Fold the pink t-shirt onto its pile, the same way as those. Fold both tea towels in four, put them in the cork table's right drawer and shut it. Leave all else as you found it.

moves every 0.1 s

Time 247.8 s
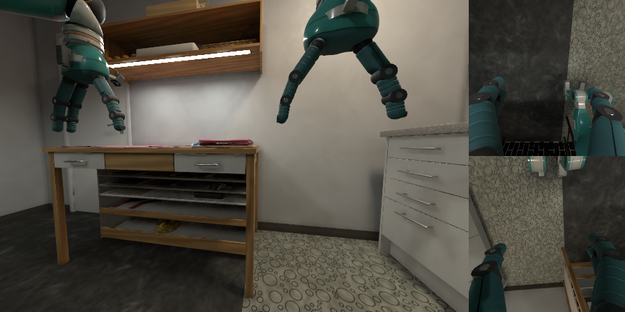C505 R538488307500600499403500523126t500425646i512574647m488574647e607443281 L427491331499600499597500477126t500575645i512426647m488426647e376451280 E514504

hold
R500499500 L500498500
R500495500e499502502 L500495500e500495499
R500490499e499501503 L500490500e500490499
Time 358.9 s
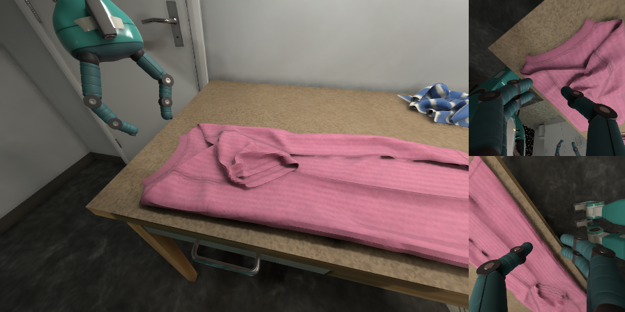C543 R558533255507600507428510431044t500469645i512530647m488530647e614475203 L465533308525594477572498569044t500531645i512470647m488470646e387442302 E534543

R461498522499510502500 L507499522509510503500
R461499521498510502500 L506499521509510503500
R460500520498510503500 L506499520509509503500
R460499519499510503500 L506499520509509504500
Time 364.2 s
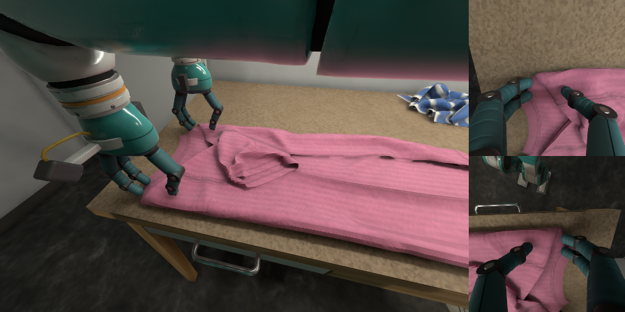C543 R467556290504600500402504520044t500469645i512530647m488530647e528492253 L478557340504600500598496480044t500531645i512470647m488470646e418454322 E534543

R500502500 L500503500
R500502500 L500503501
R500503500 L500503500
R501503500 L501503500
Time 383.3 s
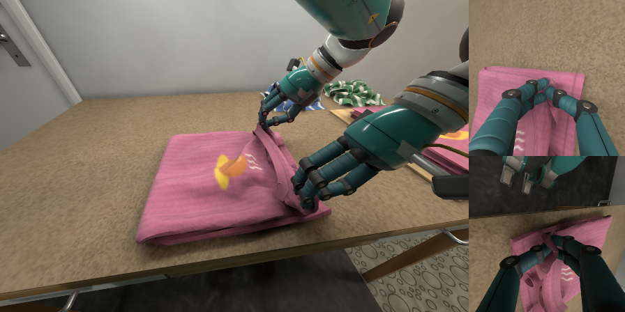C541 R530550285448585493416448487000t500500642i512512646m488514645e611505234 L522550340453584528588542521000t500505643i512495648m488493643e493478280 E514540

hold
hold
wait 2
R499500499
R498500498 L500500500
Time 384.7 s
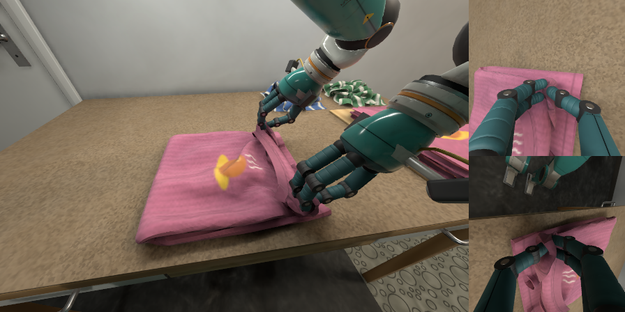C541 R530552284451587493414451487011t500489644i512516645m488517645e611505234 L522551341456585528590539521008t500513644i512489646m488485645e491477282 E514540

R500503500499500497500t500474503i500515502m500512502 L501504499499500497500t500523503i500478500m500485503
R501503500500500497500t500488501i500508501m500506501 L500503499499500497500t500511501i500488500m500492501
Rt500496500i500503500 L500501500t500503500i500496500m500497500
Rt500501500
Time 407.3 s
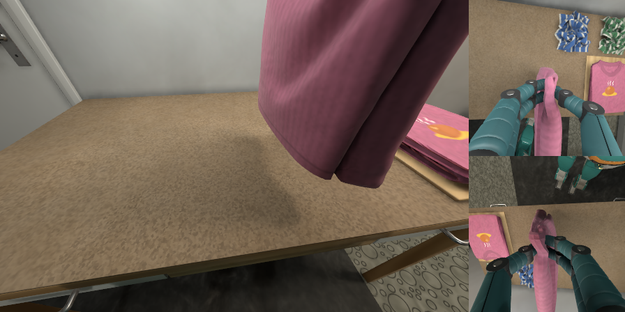C541 R527468287510599502402510485004t500481645i512502646m488503646e587422254 L519468341506596528598490514003t500515645i512495647m488494646e449420290 E514540

hold
hold
hold
R504499501500495500500 L495499499500496499500
R508498501501490499500 L491498497499491498500
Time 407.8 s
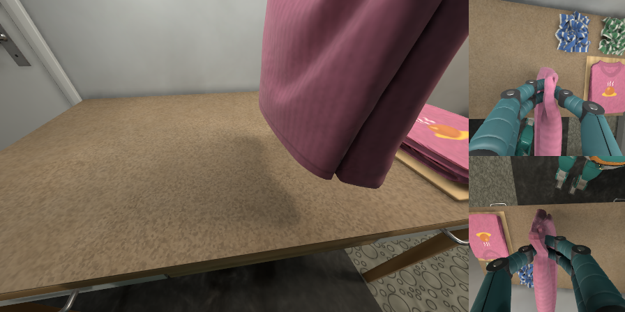C541 R528467288510599502402510482004t500481645i512502646m488503646e588422254 L518467340506596528598489516003t500515645i512495647m488494646e449420290 E514540

R510498501501489499500 L490498497499490497500
R510498501501489499500e507496493 L490498496499490497500
R510498502501489499500e506491490 L490498496499489497500
R509497502501489498500e505493492 L490498495499489497500
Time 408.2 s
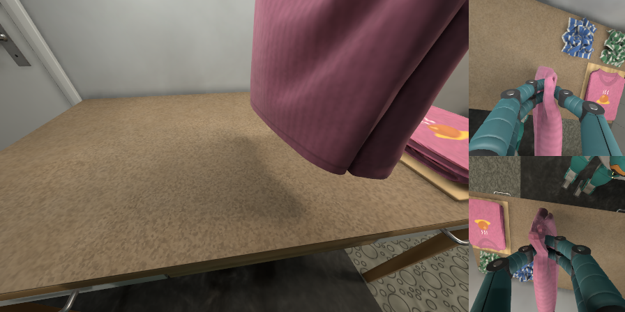C541 R532467288511599506407512466004t500481645i512502646m488503646e591421251 L514467339506596528594485532003t500515645i512495647m488494646e444418290 E514540

R509498502501489498500 L490499495499490498500
R509499502501489499500 L490498496499490498500
R509498503501489499500 L491497495499489497500
R509498504501490499500 L491498494499489497500
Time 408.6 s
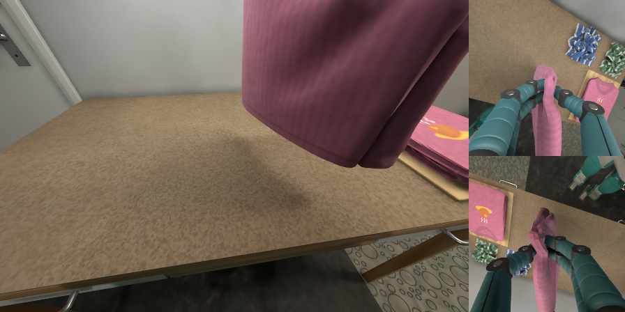C541 R536466290511599509414514451004t500481645i512502646m488503646e594422250 L509466337505596527587482547003t500515645i512495647m488494646e439417289 E514540

R508498504501489499500 L491498493499490497500
R508497504501489498500 L491498493499490497500
R508498505501489498500 L491498493498489497500
R508498505501489499500 L492498493498489497500
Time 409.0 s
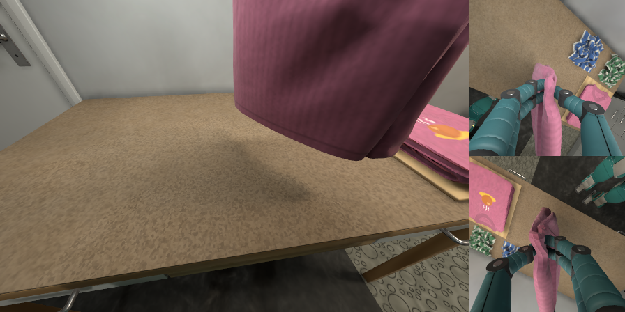C541 R540465292512599512423517438004t500481645i512502646m488503646e596423249 L506465333505596527577479560003t500515645i512495647m488494646e435415288 E514540

R508498505501489499500 L493498492499490497500
R507498505501489499500 L493498492499490497500
R507498506501490499500 L492498491499489498500e492493494
R506498507501490498500 L492498491499489498500
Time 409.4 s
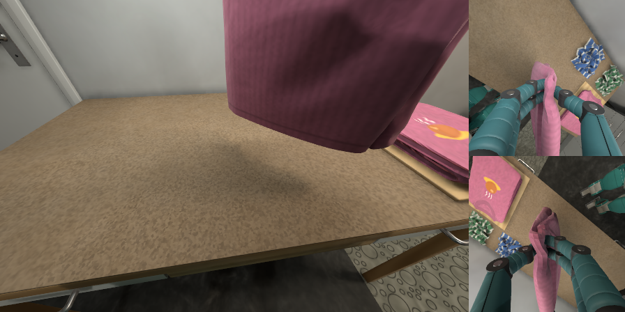C541 R543464294510598516435519427004t500482645i512502646m488503646e599425248 L502464330505596526565477572003t500515645i512495647m488494646e431413286 E514540

R506498507501489498500e503500497 L493497491499490497500
R506498507501489499500 L494498491499490497500
R506498507501489499500 L494498491499489497500
R505499507501489499500 L495499491498489497500
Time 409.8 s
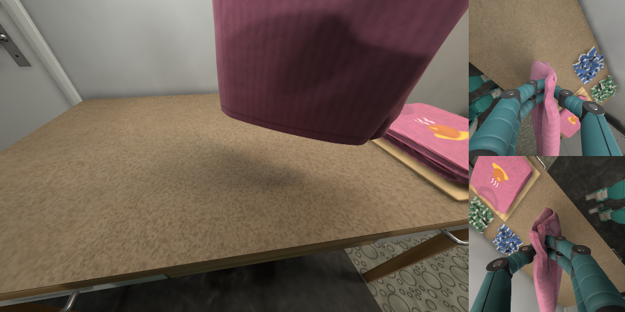C541 R545464298509598519448521417004t500482645i512502646m488503646e600426247 L499464326505597526552476582003t500515645i512495647m488494646e427412284 E514540

R504498507502489499500 L495498490499490497500
R504498507502489499500 L495498490499490497500
R504498507501489498500 L495498490499490497500
R504498508501489498500 L496498489499489497500
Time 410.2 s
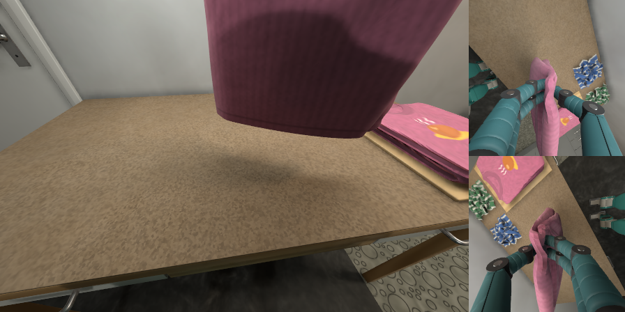C541 R547463301508597522463523410004t500482645i512502646m488503646e601427247 L497463321506597525537475589003t500515645i512495647m488494646e424410282 E514540

R503498509501489499500 L496498489499489497500
R503498508501490499500 L497498490499490498500
R502499505501494499500 L498499494499494499500
hold
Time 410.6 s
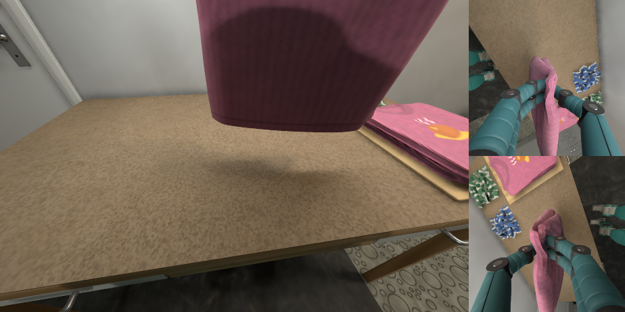C541 R548462304506597524476525406003t500482645i512502646m488503646e602428247 L496462317505597524524475594003t500515645i512495647m488494646e422409280 E514540

hold
R500499500500500500500 L500499500
hold
hold
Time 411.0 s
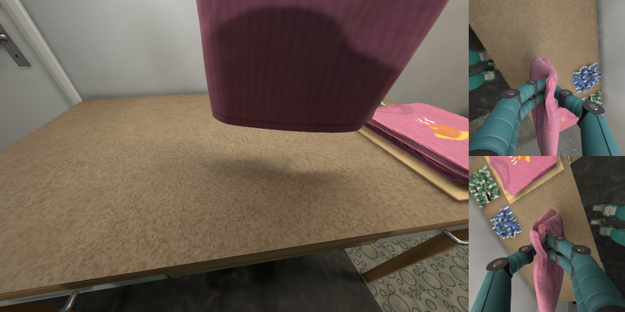C541 R548462304506597524476525406003t500482645i512502646m488503646e602428247 L496462317505597524524475594003t500515645i512495647m488494646e422409280 E514540

R500500499
L500499500
hold
R500500500 L500499500
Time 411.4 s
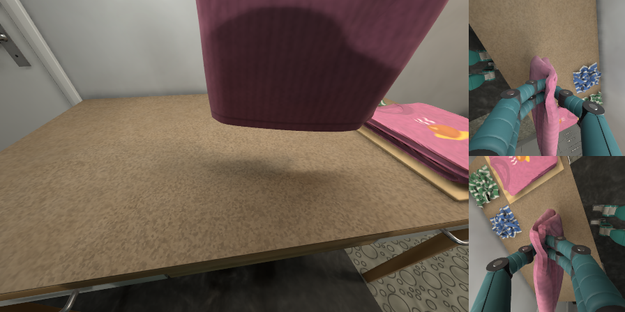C541 R548462304506597524476525406003t500482645i512502646m488503646e602428247 L496462317505597524524475594003t500515645i512495647m488494646e422409280 E514540

hold
hold
hold
E495500
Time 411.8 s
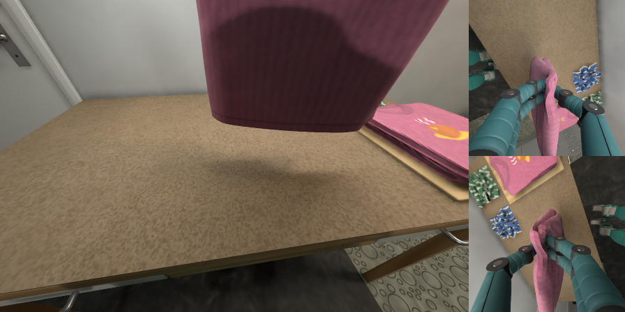C541 R548462304506597524476525406003t500482645i512502646m488503646e602428247 L496462317505597524524475594003t500515645i512495647m488494646e422409280 E514540

E477500
E455500
E442500
E451500
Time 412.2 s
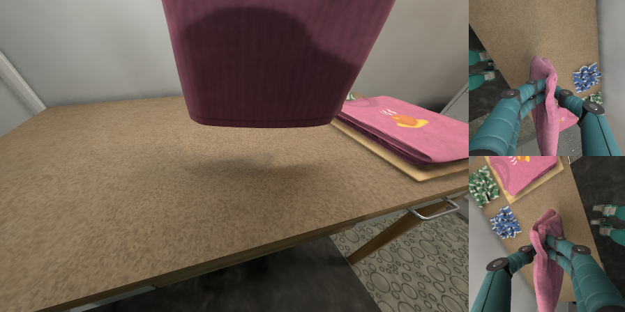C541 R539462309503597525487525404003t500482645i512502646m488503646e599428259 L486462316502597525513475596003t500515645i512495647m488494646e417409271 E508540

hold
hold
hold
hold
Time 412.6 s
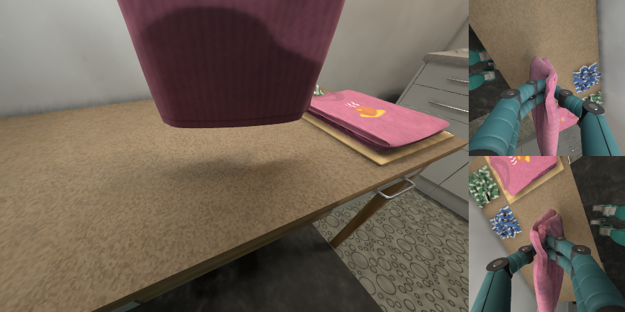C541 R528462313500597525500525403003t500482645i512502646m488503646e594428272 L474462313499597525500475597003t500515645i512495647m488494646e412409259 E500540

hold
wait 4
B500498501
B501496502
B502494502
